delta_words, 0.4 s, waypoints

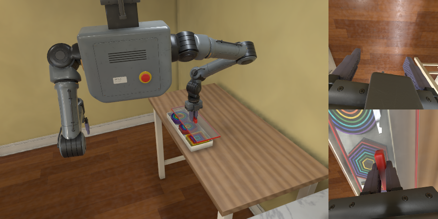R 139 814 1263, 0 100 0, 94 0 33, 15. L -514 782 1113, 0 100 0, 98 0 18, 94. Base. Camera 1753, -2 51 86, 100 5 0

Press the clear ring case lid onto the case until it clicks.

R left 36 down 7 near 11 tipaway 0 close 15 L right 0
